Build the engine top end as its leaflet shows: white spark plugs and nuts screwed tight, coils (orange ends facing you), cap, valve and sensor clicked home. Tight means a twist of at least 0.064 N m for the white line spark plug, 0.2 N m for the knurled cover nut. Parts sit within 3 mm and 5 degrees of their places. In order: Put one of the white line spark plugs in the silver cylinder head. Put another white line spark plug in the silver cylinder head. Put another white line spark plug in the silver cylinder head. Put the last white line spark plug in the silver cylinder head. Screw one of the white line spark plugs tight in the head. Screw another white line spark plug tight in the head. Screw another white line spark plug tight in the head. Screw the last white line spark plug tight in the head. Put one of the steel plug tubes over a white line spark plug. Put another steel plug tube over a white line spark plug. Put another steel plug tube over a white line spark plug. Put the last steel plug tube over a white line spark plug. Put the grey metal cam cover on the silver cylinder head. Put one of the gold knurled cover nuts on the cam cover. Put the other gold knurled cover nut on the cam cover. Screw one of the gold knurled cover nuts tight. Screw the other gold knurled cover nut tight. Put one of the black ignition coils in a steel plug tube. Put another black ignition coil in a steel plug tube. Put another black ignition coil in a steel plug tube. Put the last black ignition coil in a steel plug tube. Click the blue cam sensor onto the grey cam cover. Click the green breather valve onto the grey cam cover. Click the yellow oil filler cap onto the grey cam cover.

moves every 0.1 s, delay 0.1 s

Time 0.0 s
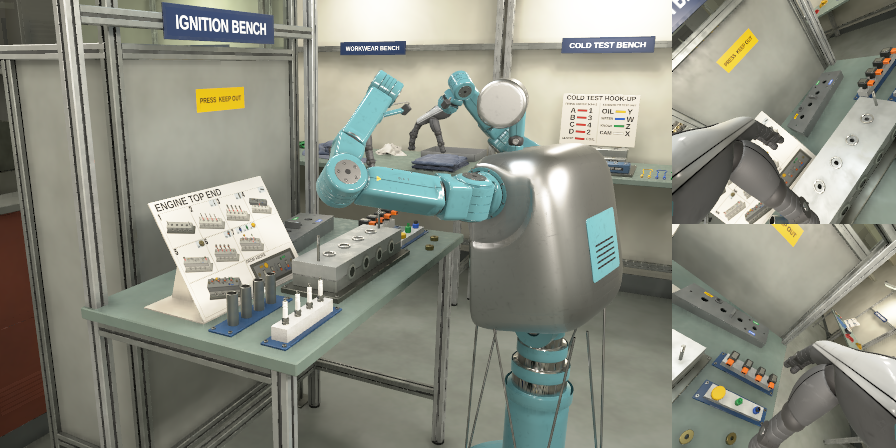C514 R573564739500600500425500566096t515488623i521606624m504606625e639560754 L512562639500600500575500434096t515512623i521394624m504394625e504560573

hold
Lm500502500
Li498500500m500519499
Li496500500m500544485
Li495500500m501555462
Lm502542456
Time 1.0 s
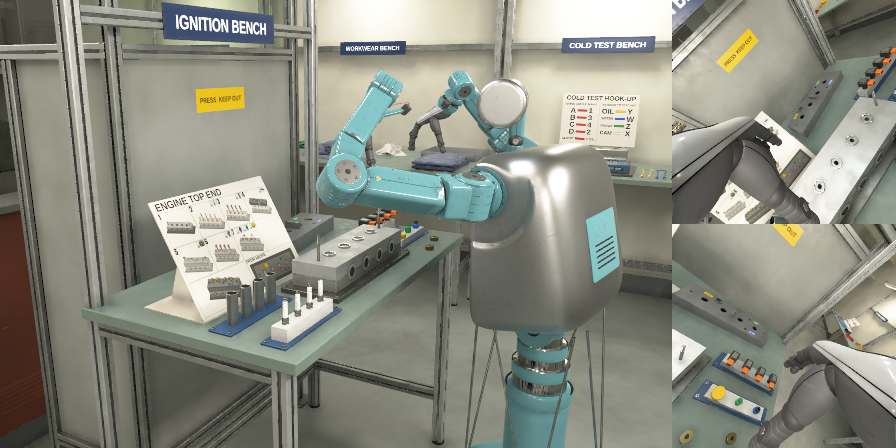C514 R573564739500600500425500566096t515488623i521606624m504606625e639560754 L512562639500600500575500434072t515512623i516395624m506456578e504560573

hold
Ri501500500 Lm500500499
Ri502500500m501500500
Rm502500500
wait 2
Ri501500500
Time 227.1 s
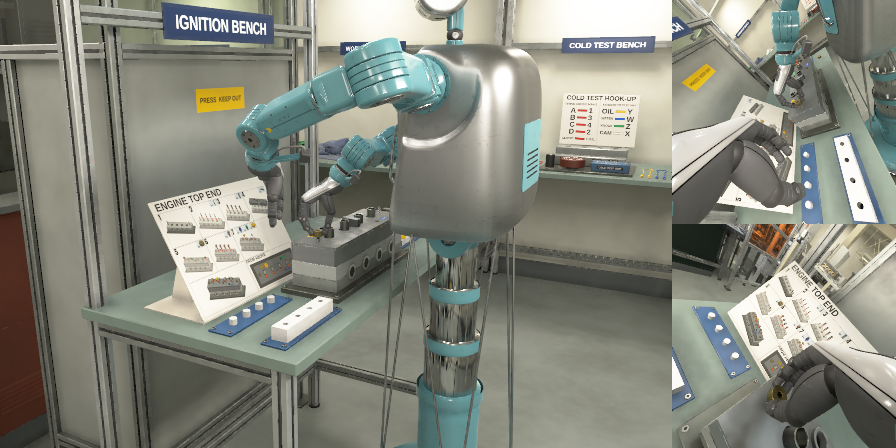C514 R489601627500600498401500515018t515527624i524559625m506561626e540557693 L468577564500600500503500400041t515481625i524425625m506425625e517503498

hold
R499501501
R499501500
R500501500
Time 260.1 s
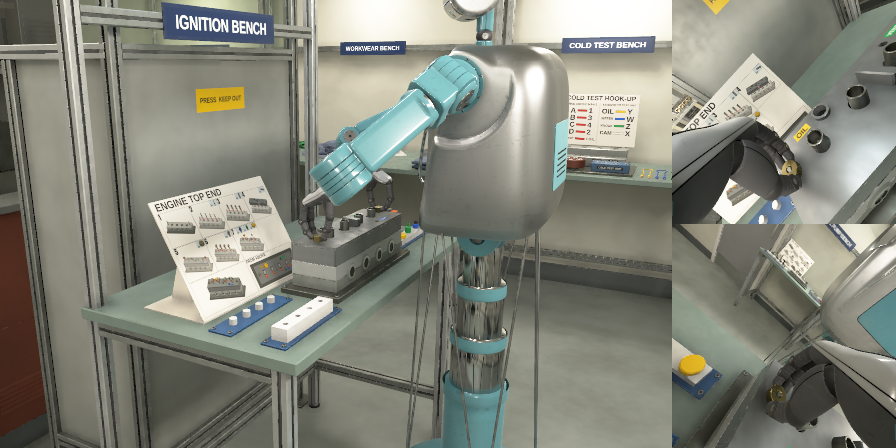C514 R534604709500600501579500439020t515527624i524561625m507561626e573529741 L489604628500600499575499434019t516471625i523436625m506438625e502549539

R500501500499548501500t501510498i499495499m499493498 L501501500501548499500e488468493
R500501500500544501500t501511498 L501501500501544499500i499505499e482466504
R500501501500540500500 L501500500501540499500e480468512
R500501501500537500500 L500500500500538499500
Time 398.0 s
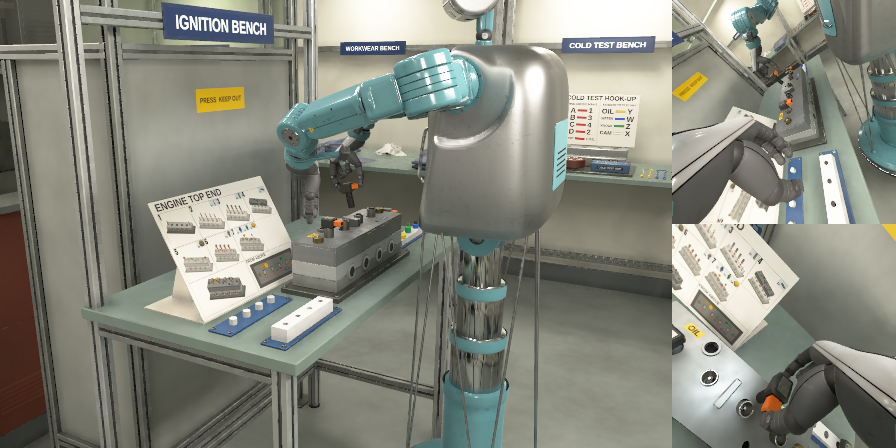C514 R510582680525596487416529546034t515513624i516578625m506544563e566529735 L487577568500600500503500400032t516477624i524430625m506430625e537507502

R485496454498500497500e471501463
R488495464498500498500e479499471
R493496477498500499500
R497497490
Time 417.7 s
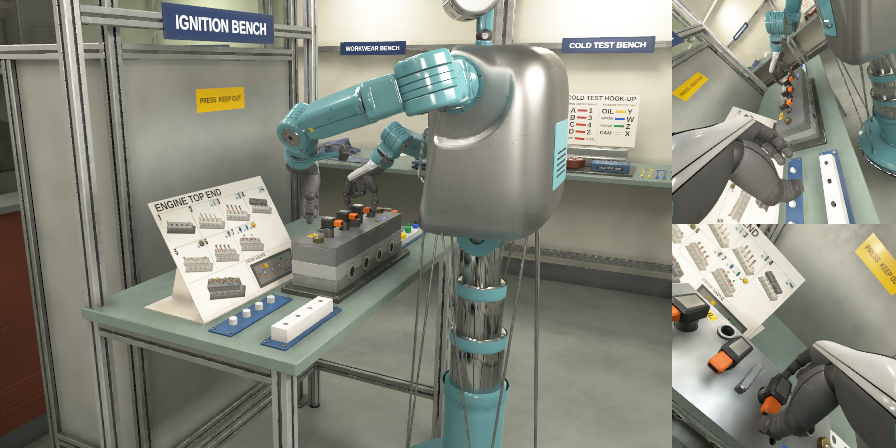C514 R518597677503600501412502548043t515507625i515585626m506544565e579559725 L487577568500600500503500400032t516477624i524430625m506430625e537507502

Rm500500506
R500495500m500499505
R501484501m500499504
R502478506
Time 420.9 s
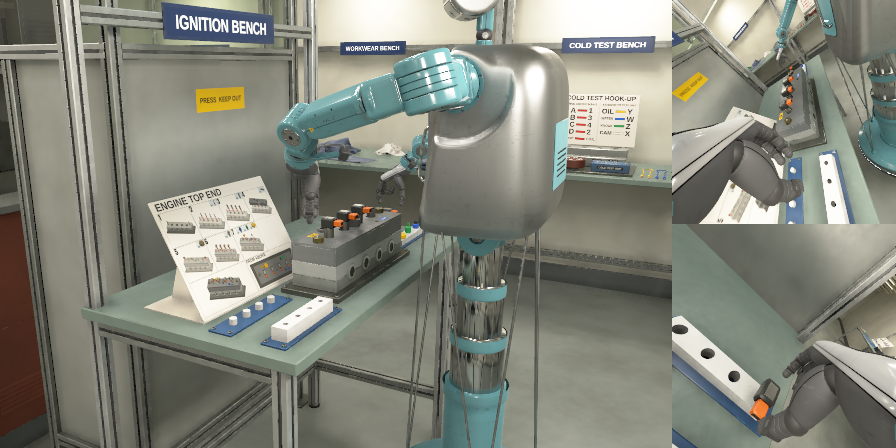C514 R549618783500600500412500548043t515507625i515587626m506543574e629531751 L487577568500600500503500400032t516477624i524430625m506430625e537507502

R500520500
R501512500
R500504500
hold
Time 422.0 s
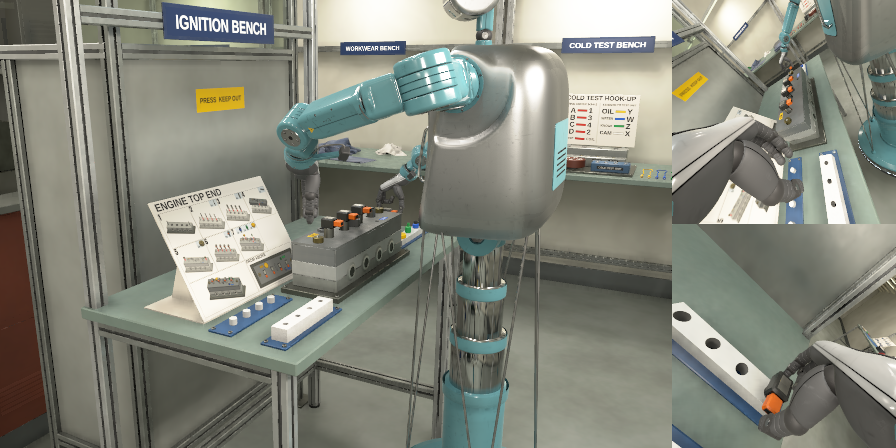C514 R549625783500600500412500548039t515510625i515584626m506543574e626536750 L487577568500600500503500400032t516477624i524430625m506430625e537507502

Rt500503500i500495500
Rt500503500
Rt500499500i501500500
Rt501505500i501494500
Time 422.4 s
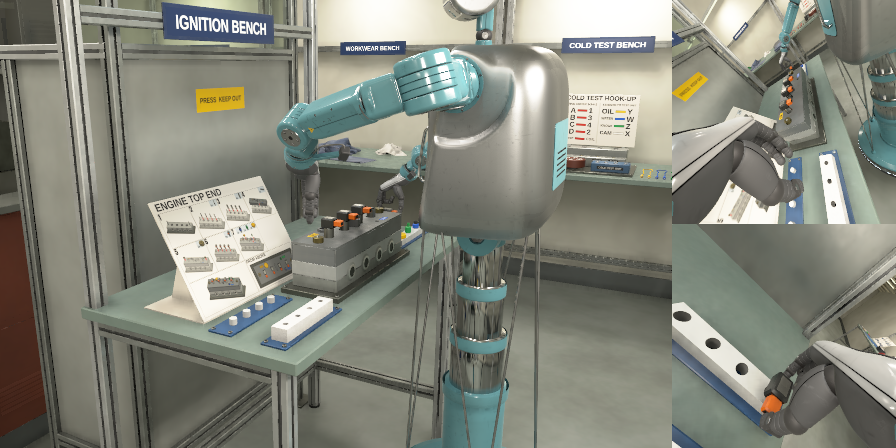C514 R549625783500600500412500548035t515512625i515580626m506543574e626536750 L487577568500600500503500400032t516477624i524430625m506430625e537507502

Rt501511499i501488499m500500497
Rt501516498i501484498
R500499500m500500497
R500498500t501517498i502483497m500500497
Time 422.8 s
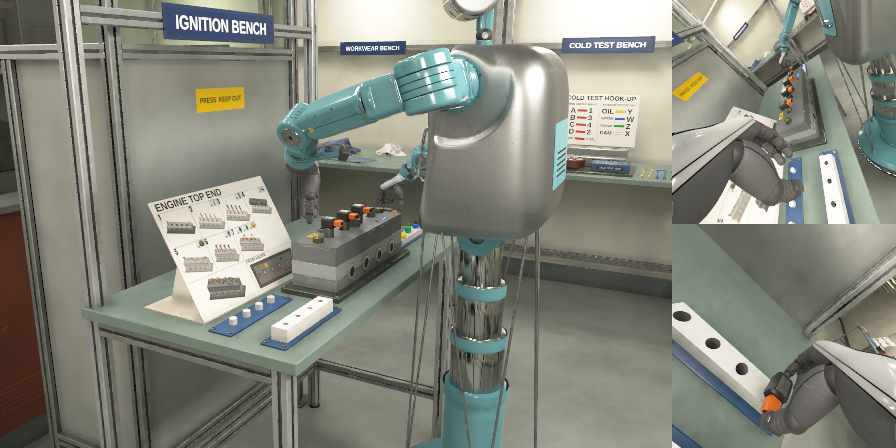C514 R549625783500600500412500548033t515513624i515579626m506543571e626536750 L487577568500600500503500400032t516477624i524430625m506430625e537507502

R500493500m500500497
R500485500m500500497
R500479500i501483497m500500497
R500476500
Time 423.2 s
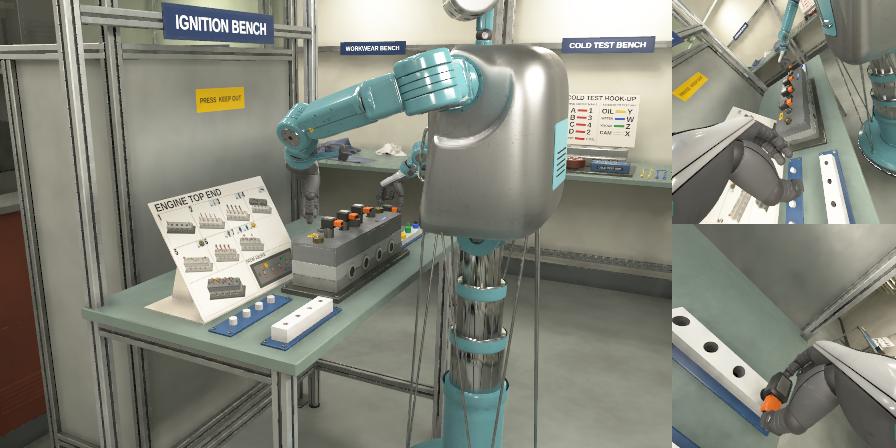C514 R549620783500600500412500548033t515513625i516579626m506543568e627535751 L487577568500600500503500400032t516477624i524430625m506430625e537507502

R500476499m500500497
R500476499
R498471496499500499500
R497461493498500497500m500501498
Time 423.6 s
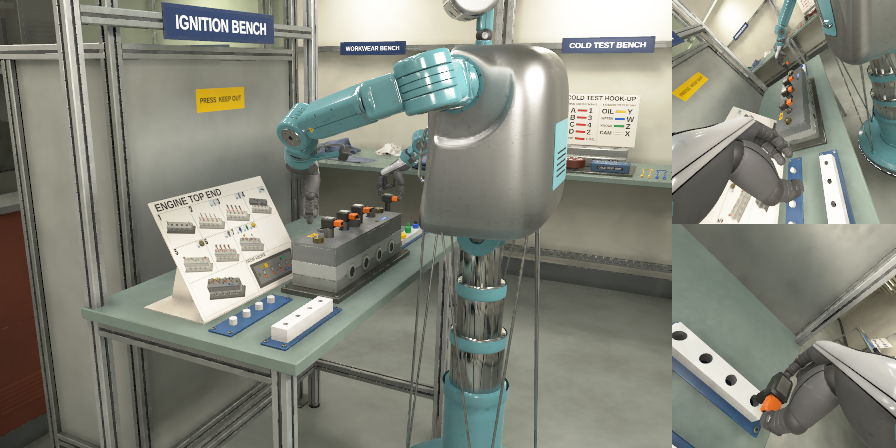C514 R549610783501600500412500548033t515513625i515578625m506543565e631529752 L487577568500600500503500400032t516477624i524430625m506430625e537507502

R494459483498500496500
R490467468497500495500
R487477456497500495500
R485485450497499495500
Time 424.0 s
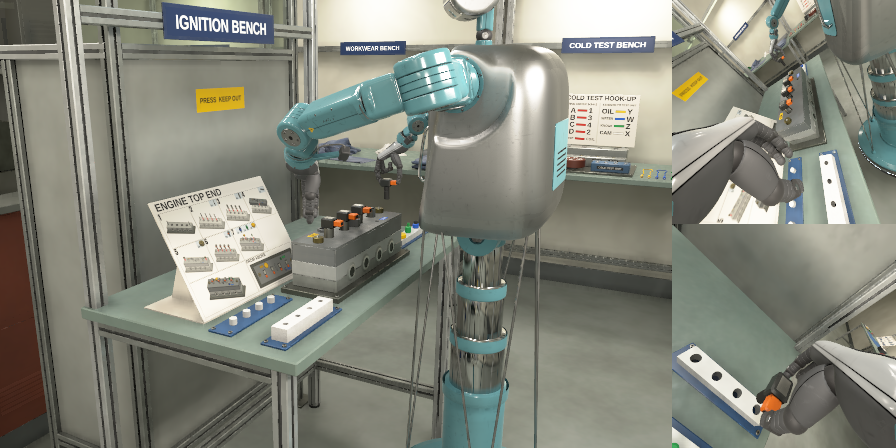C514 R546595773507600497413507548033t515513625i515578625m506544563e633524752 L487577568500600500503500400032t516477624i524430625m506430625e537507502

R484489448497499495500
R484490449497500495500
R485490448497500495500e476509502
R485490448497500495500e471510501
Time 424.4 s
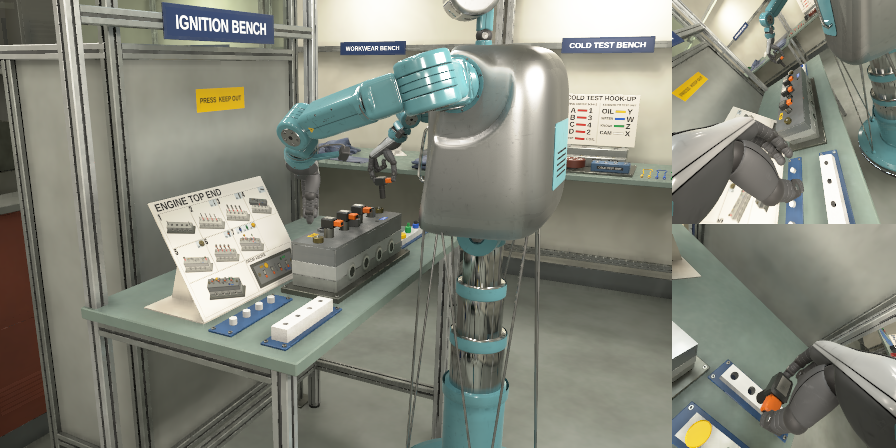C514 R539590751514599493413516547033t515513625i515578625m506544563e627527753 L487577568500600500503500400032t516477624i524430625m506430625e537507502

R484490448498500495500e466513499
R484491448497500495500e463514497
R485491448497500495500e461513495
R485490449497500495500
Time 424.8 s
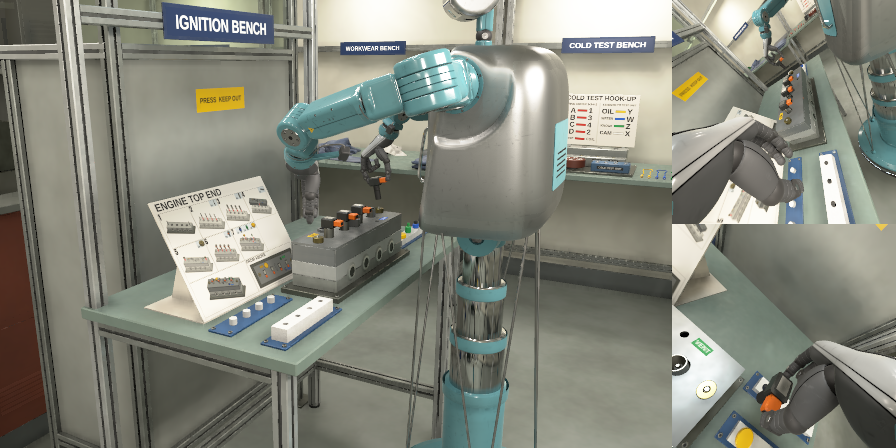C514 R533586728521597489415523547033t515513625i515578625m506544563e613532753 L487577568500600500503500400032t516477624i524430625m506430625e537507502

R485490448497500495500
R485491448497500495500
R486491453498499496500
R488492463498499497500
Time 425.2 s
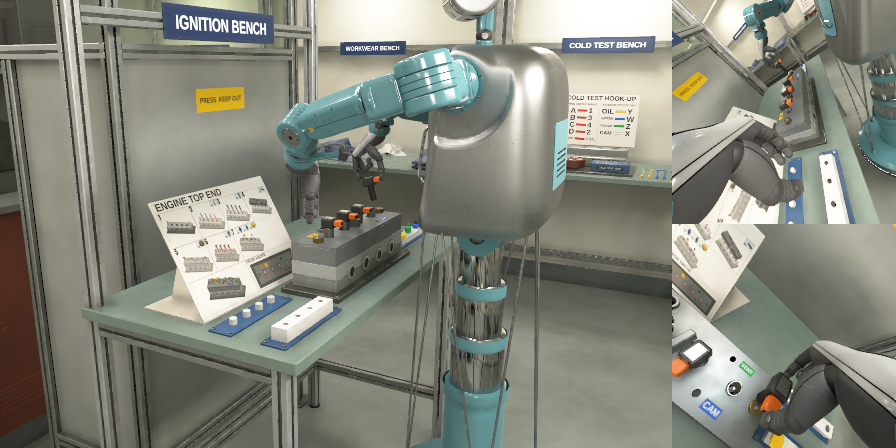C514 R527582706527595485417531546033t515513625i515578625m506544563e594537748 L487577568500600500503500400032t516477624i524430625m506430625e537507502

R493494476499500498500
R497497489
hold
hold
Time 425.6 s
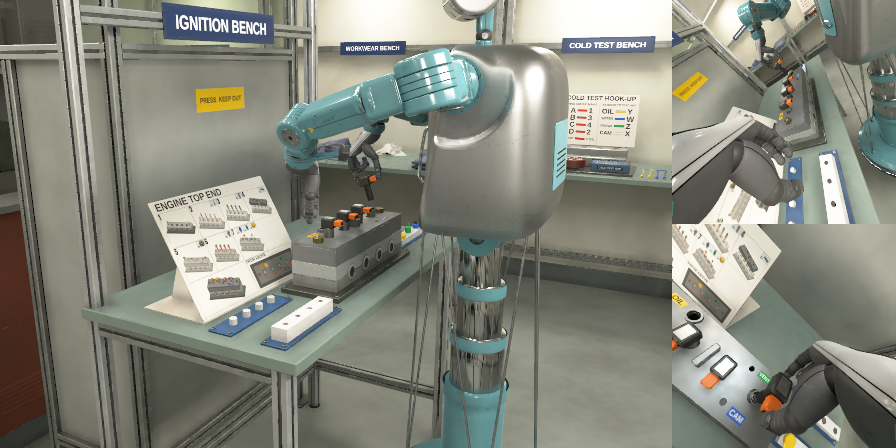C514 R524580698530594484417534545033t515513625i515578625m506544563e584539743 L487577568500600500503500400032t516477624i524430625m506430625e537507502

R500505501499500499500
R500511500499499497500
R500512500
R500510500
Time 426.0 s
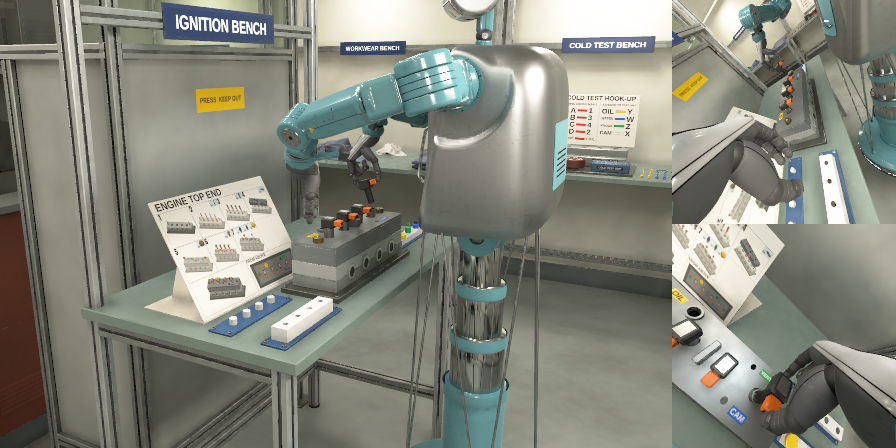C514 R524583698532593484418536544033t515513625i515578625m506544563e584540743 L487577568500600500503500400032t516477624i524430625m506430625e537507502

R500507500
R500505501
R497502502
R495501502501500501500
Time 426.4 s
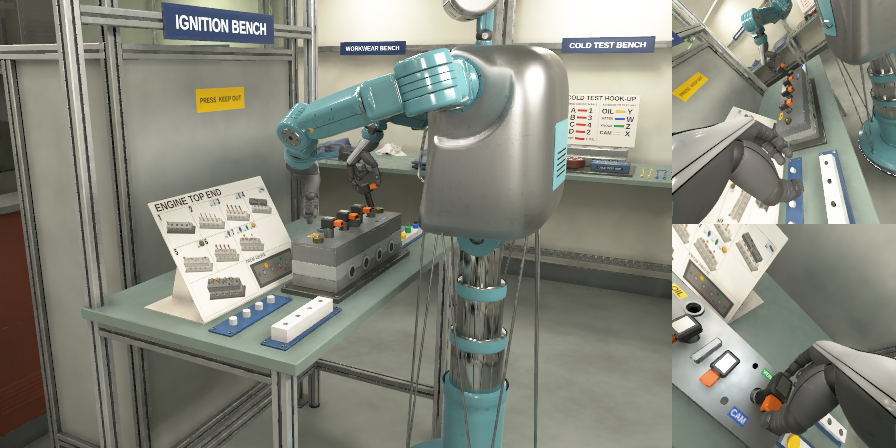C514 R524586698533593484418536544033t515513625i515578625m506544563e584541742 L487577568500600500503500400032t516477624i524430625m506430625e537507502

R499500500503500505500e502498502
R506501497505500509500
R510501495506500512500
R510502494507500512500
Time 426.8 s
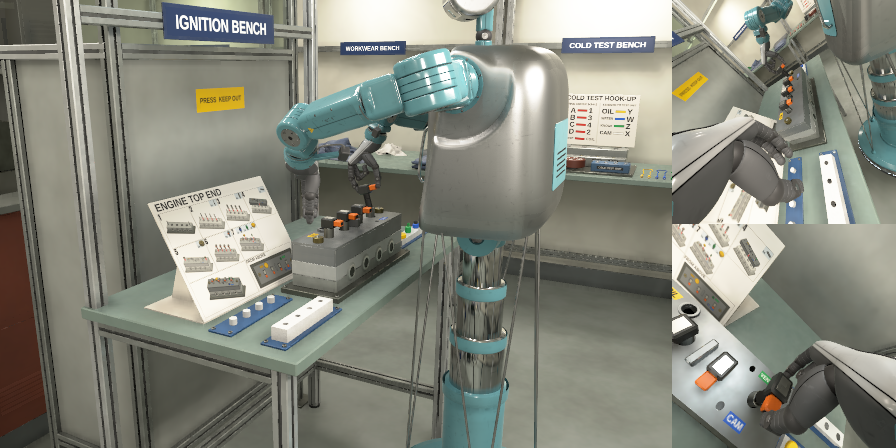C514 R524586698524596489415526546033t515513625i515578625m506544563e585541743 L487577568500600500503500400032t516477624i524430625m506430625e537507502

R510501495507500512500
R509501495506500512500
R506500497
R503500499501500502500
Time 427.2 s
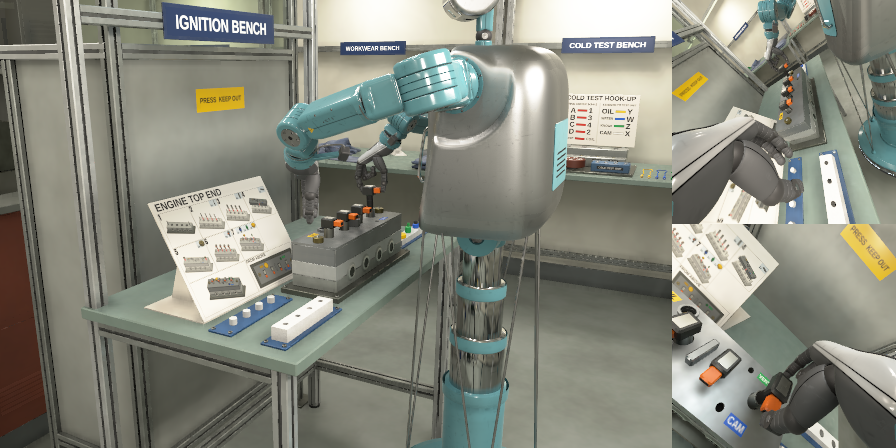C514 R528587696507600498412507547033t515513625i515578625m506544563e590544744 L487577568500600500503500400032t516477624i524430625m506430625e537507502

hold
hold
R500506499501500501500
R501513499
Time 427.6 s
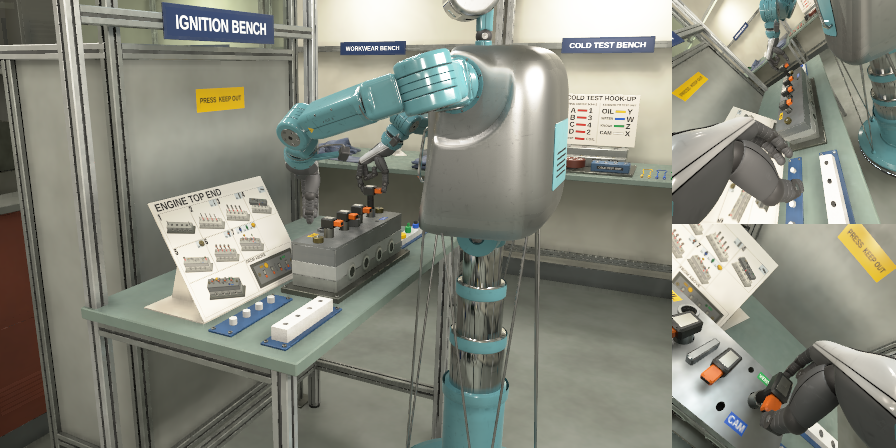C514 R528587696506600498412506547033t515513625i515578625m506544563e591544744 L487577568500600500503500400032t516477624i524430625m506430625e537507502

R502516499501500502500
R502515499501500502500
R501514499501500502500
R501513499
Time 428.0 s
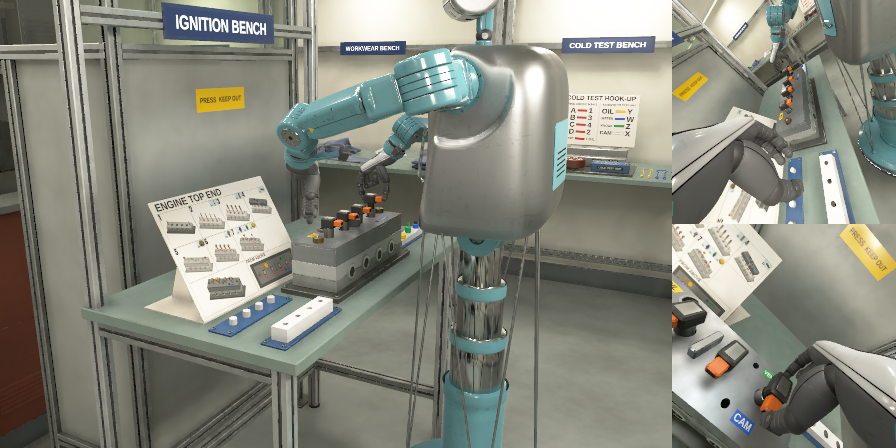C514 R528594695504600500412503548034t515513625i515578625m506544563e593547743 L487577568500600500503500400032t516477624i524430625m506430625e537507502

R501511500500500501500e502501500
R500508500t500517497m500501500
hold
hold
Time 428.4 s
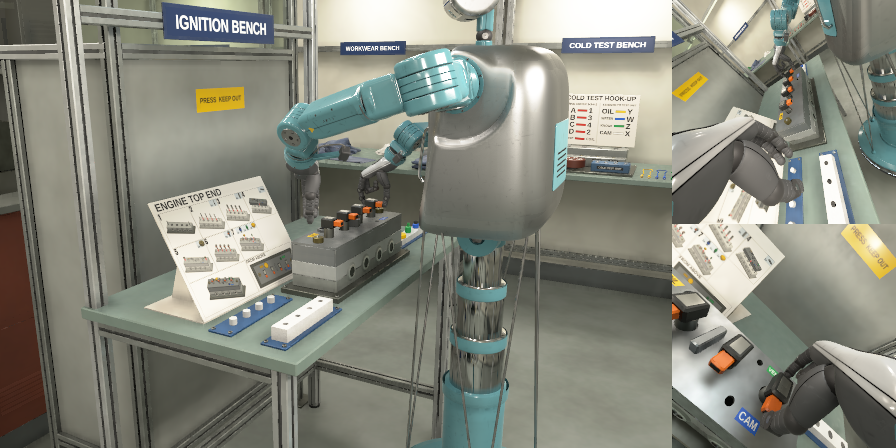C514 R529598695502600500412502548034t514512624i515578625m506545563e594548742 L487576568500600500503500400032t516477624i524430625m506430625e537507502

R500503500
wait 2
R500500500
R500498500
R500498500
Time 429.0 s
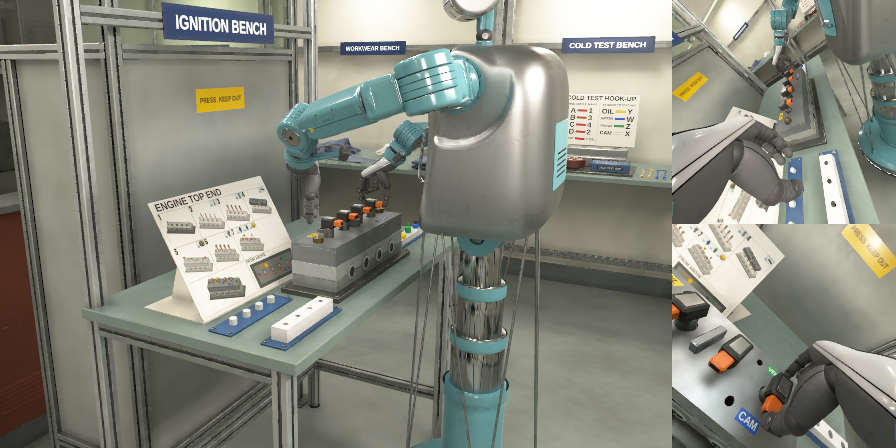C514 R529597695502600500412502548034t514513624i515578625m506545563e594548742 L487577568500600500503500400032t516477624i524430625m506430625e537507502

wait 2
Rt500509499i501492499
Rt499500500i500499500
Rt500499500i500501500
Rt500498500i500501500
Rt500498500i500502500
Rt500498500i500502500
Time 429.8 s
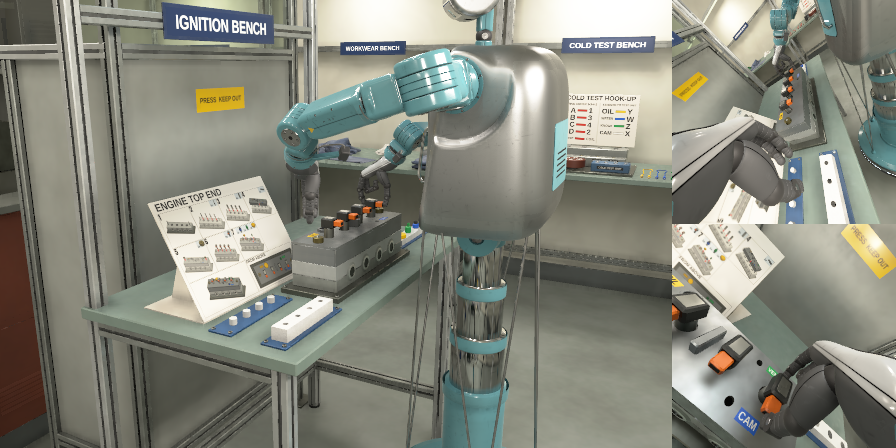C514 R529597695502600500412502548038t514510624i515580625m506545563e594548742 L487577568500600500503500400032t516477624i524430625m506430625e537507502

Rt500495500i500507500m500499504
Rt500497500i500506500m500498507
Rt501498500m500498507
Rm500500506
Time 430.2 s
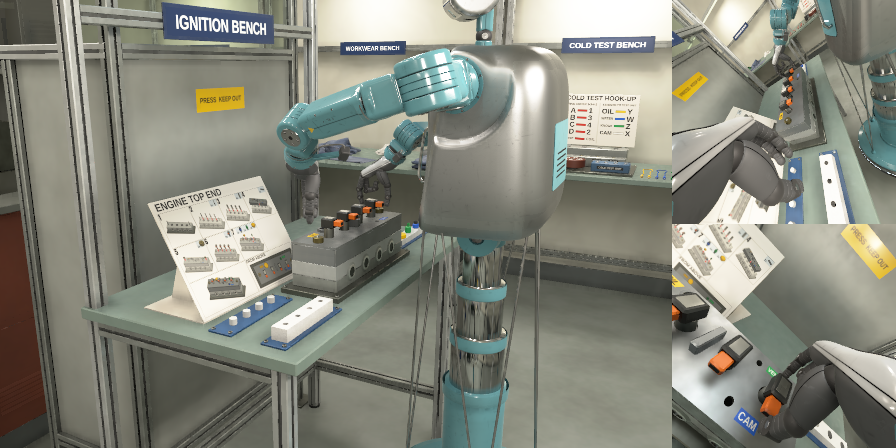C514 R529597695502600500412502548044t514507624i515586625m506544568e594548742 L487577568500600500503500400032t516477624i524430625m506430625e537507502

R500494500m500500505
R500483500
R503478506
R509483517
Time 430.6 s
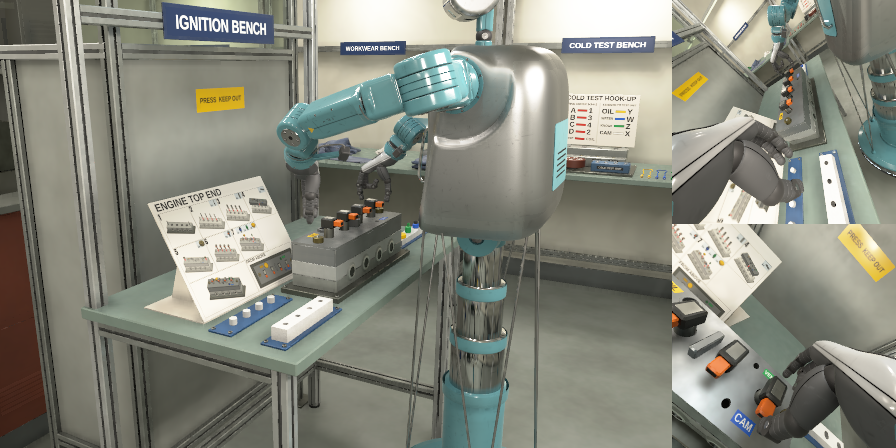C514 R529592696502600500412502547044t515506624i515587625m506543574e593547743 L487577568500600500503500400032t516477624i524430625m506430625e537507502

R516494528
R522507538
R525516544
R525518545500500501500e553475512
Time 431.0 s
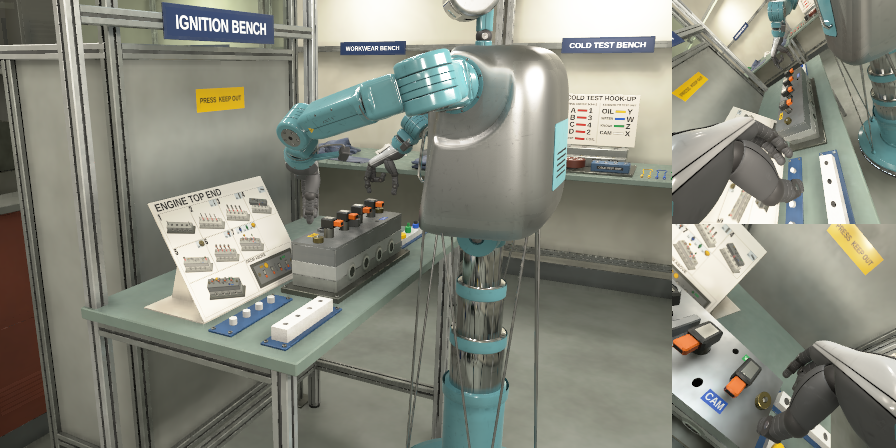C514 R536592709502600500412502548044t515506624i515587625m506543574e605541749 L487577568500600500503500400032t516477624i524430625m506430625e537507502

R525518545
R525518545
R526519545
R526519545
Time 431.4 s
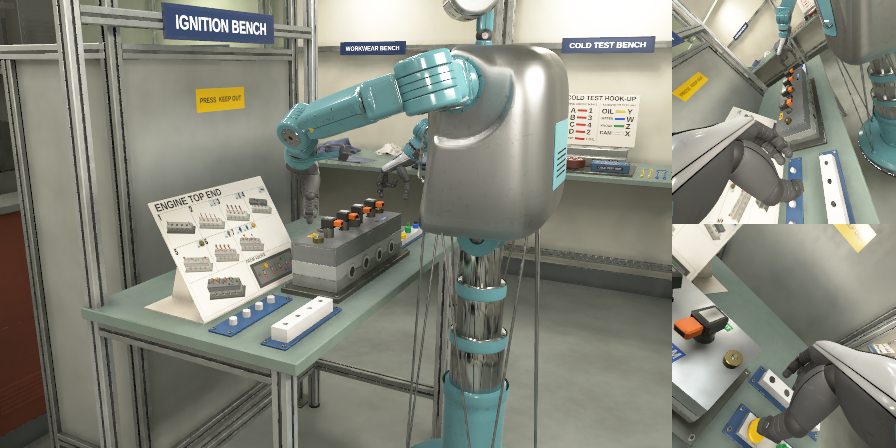C514 R547600728502600500412501548044t515506624i515587625m506543574e627531752 L487577568500600500503500400032t516477624i524430625m506430625e537507502

R525518545500500501500
R525518545
R526518545
R526518545
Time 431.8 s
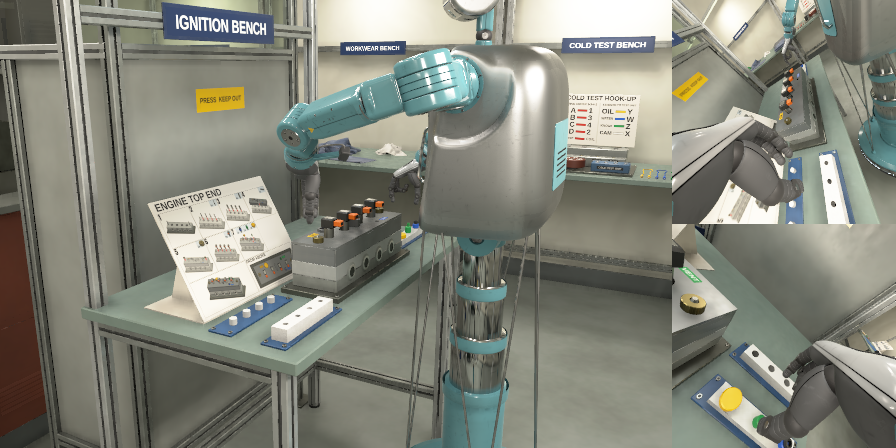C514 R558607747501600500412501547044t515506624i515587625m506543574e639522751 L487577568500600500503500400032t516477624i524430625m506430625e537507502

R524519543
R522521540500500501500
R516523530
R509525516
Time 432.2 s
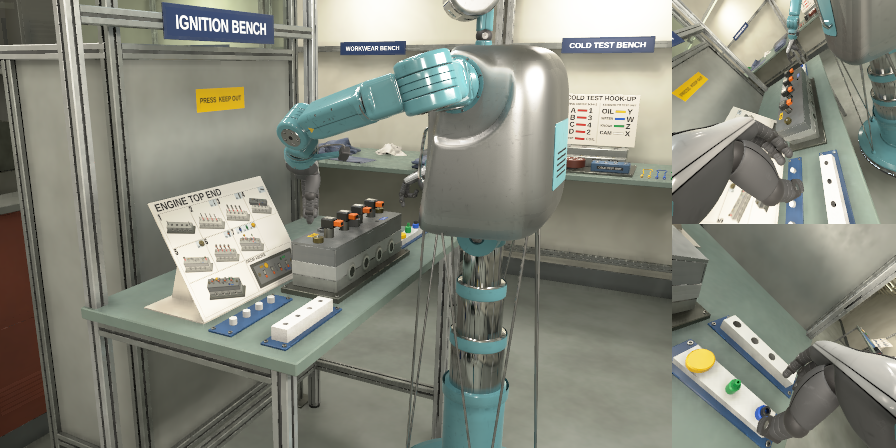C514 R568616765500600500412500547044t515506624i515587625m506543574e643519750 L487577568500600500503500400032t516477624i524430625m506430625e537507502

R503520506
hold
R500501500
hold
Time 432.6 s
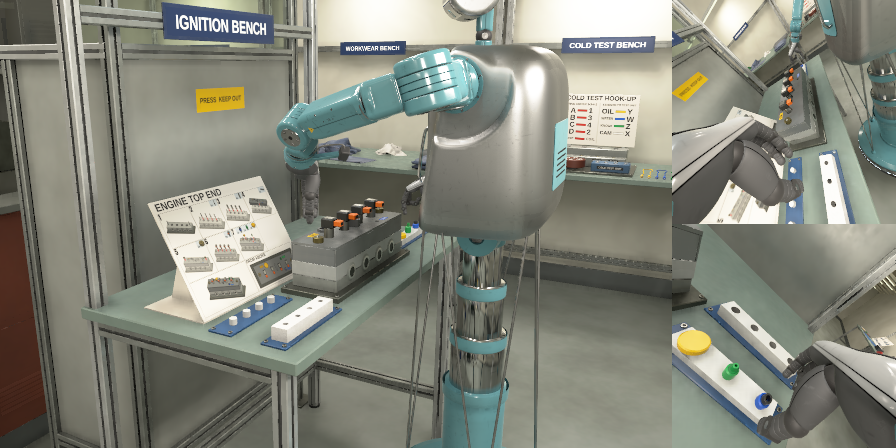C514 R570623768500600500412500547044t515506624i515587625m506543574e641523750 L487577568500600500503500400032t516477624i524430625m506430625e537507502

hold
R500511500t500506500i501494500
R500522500t500512500i501489500
R500524500t500512500i500488500
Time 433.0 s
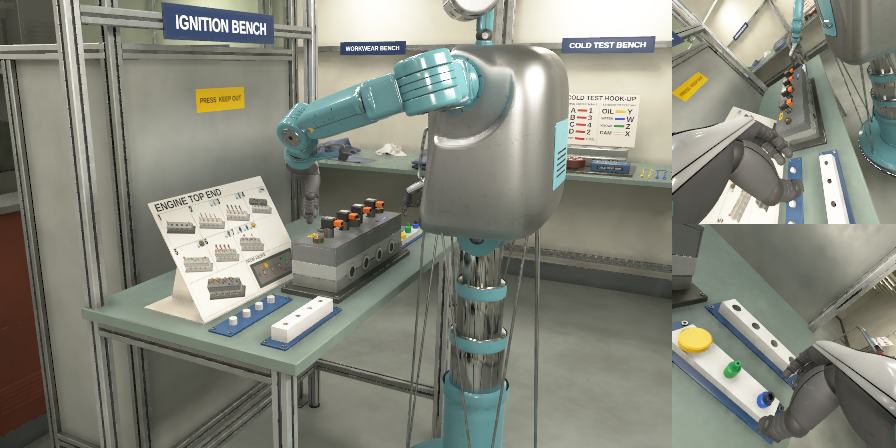C514 R570626767500600500412500547040t515509624i515584625m506543574e641524750 L487577568500600500503500400032t516477624i524430625m506430625e537507502

R500520500t500511500i500490500
R500512500t500502500i500495500
Rt500501500i500497500
Rt500502500
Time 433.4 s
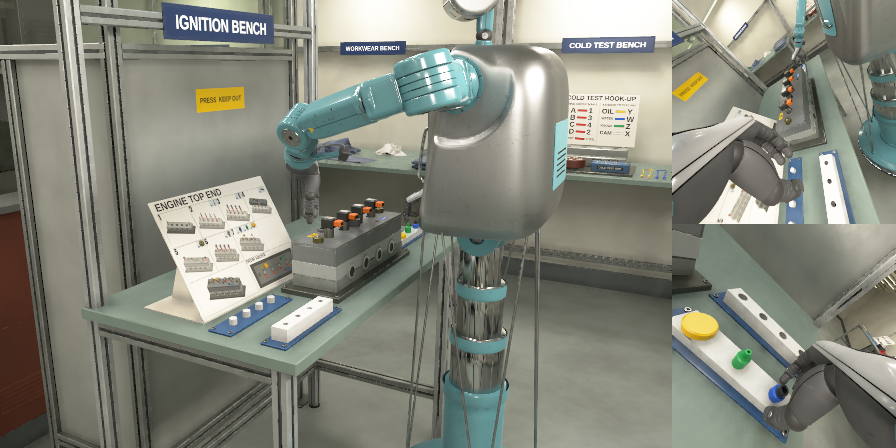C514 R570633768500600500412500547023t515520624i515572625m506543574e638530749 L487577568500600500503500400032t516477624i524430625m506430625e537507502

Rt500501500i500498500
Ri500498500
Rt500504500i500495500
Ri500495500
Rt500504500i500495500
Rt500504500i500495500
Rt500504500i500495500
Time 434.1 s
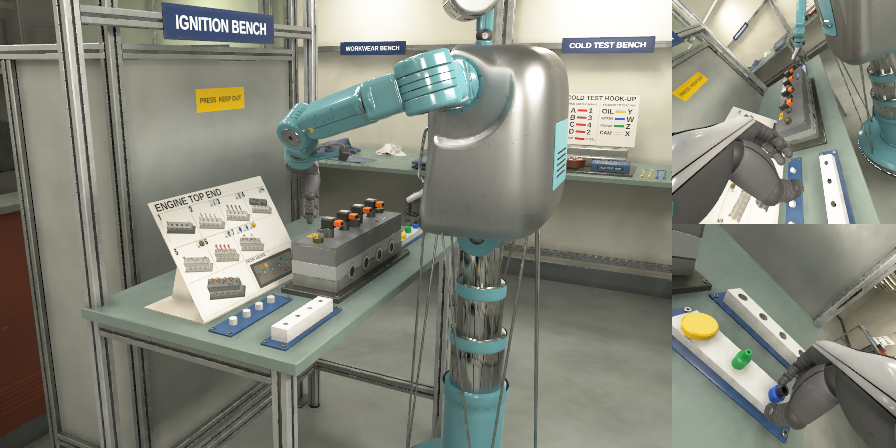C514 R570633768500600500412500547016t515524624i515567626m506543574e638530749 L487577568500600500503500400032t516477624i524430625m506430625e537507502

Rt500504500i500495500
Rt500504500i500494500
Rt500504500i500499500
Rt500501500i501496499
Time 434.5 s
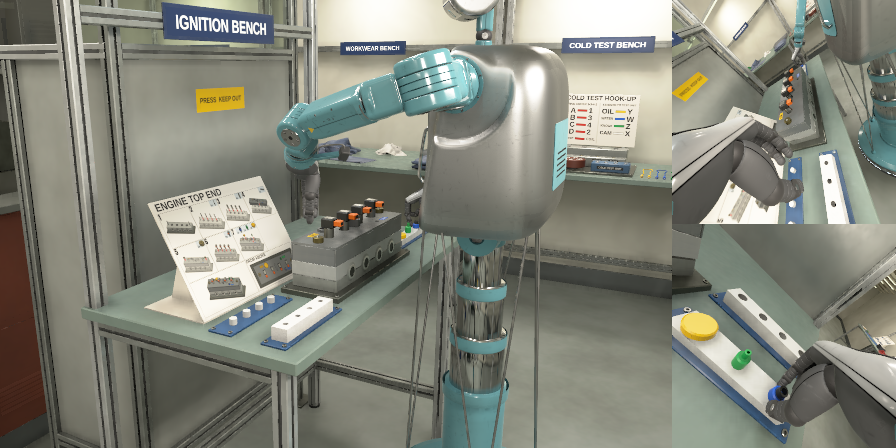C514 R570632768500600500412500547010t515528624i515563626m506543574e638530749 L487577568500600500503500400032t516477624i524430625m506430625e537507502

Rt500505498i501492497m500500499
Rt501509497i502487496m500500497
Rt501512497i502487496
R500499500m500500497
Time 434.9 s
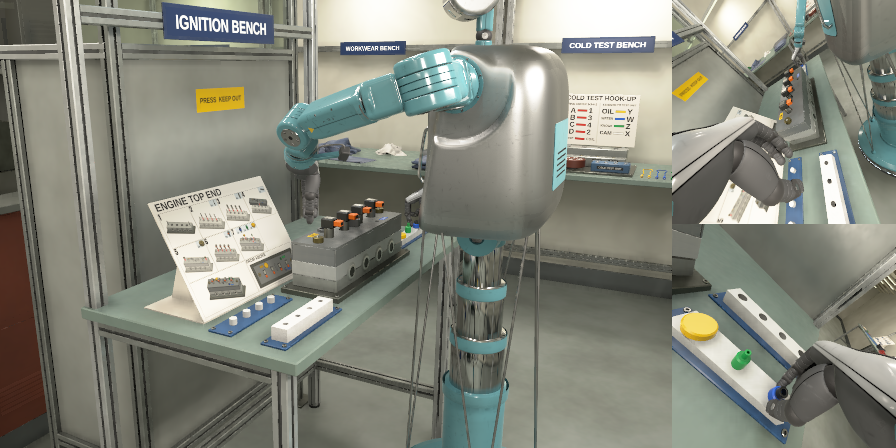C514 R570633768500600500412500547009t516528624i516561625m506544573e638530749 L487577568500600500503500400032t516477624i524430625m506430625e537507502

R501496500t500509498i501490497m500500497
R501489500t500505499i501493498m500500497
R500482499t500504499i500494498m500500497
R499478499m500500497
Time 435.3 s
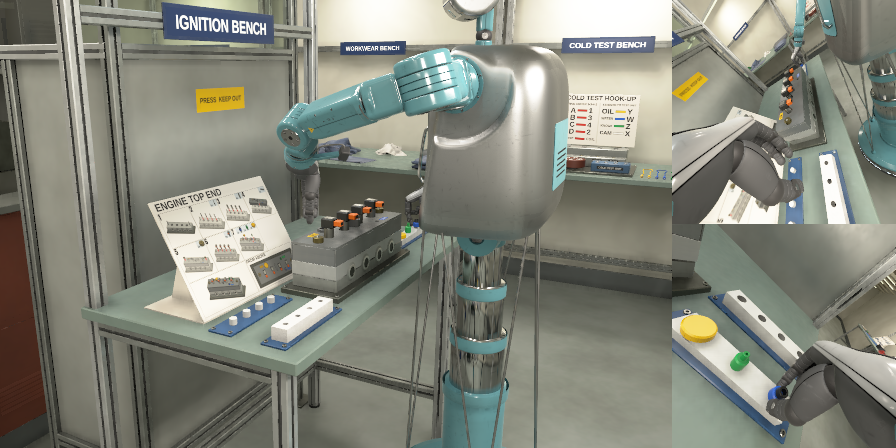C514 R570630768500600500412500547009t515529624i516561626m506544569e639528750 L487577568500600500503500400032t516477624i524430625m506430625e537507502

R498475498
R493468495499501499500i501495499
R488460492498501497500
R484454488498500496500
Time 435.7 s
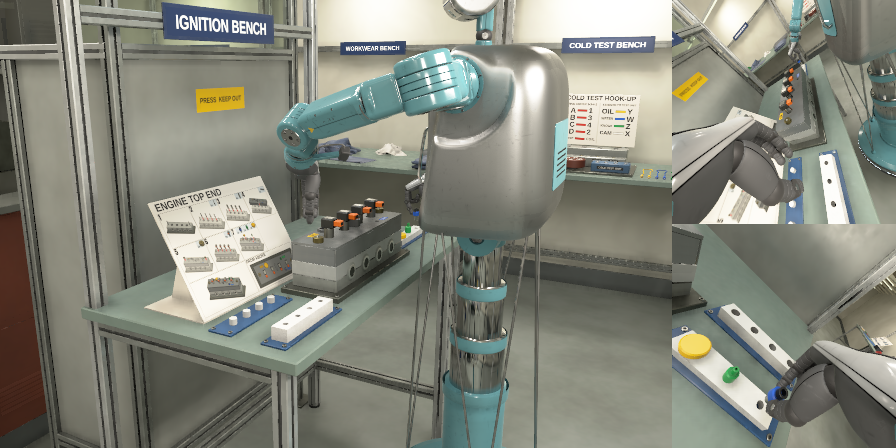C514 R568619766500600500412500548010t515528624i515561625m506544566e642521750 L487577568500600500503500400032t516477624i524430625m506430625e537507502

R482451485498499496500t501507498i501494498
R480451482497500496500t501508498i501492498m500501498
R479453479497500496500t501509498i501491497
R477458474497500495500t501510498i501490497m500501498
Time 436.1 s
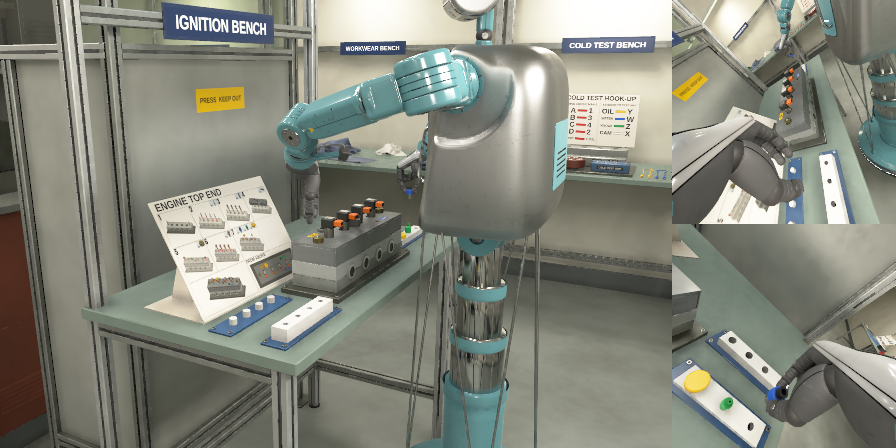C514 R561599760506600497413507548009t515528624i516561626m506544566e644515750 L487577568500600500503500400032t516477624i524430625m506430625e537507502

R475464467497500495500t501511497i502489496m500500498
R473474460497500495500t501512497e471510509
R472482456497500495500
R472490454498500496500
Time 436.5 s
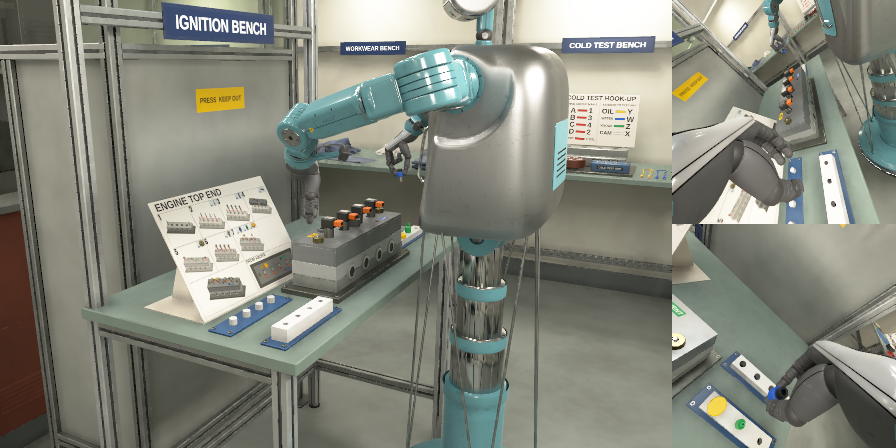C514 R551583746513599493413515547009t516528624i516560625m507545563e637517752 L487577568500600500503500400032t516477624i524430625m506430625e537507502

R473497451498500496500
R473499450498500496500
R474500450498500496500
R474501451498500496500e444516492
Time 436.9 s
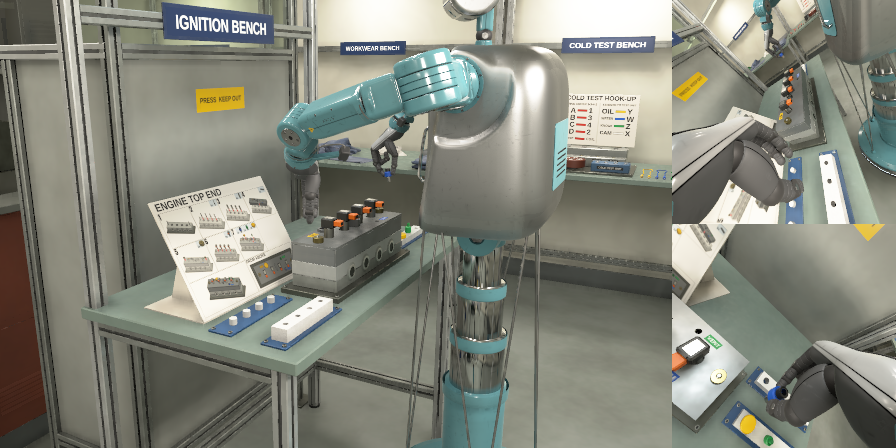C514 R539581726519598490414522547009t516529624i516560625m507545563e616525754 L487577568500600500503500400032t516477624i524430625m506430625e537507502

R474501451498500496500e443513487
R473500450497500496500e444512482
R476501450497500496500e447511478
R487507453498500497500
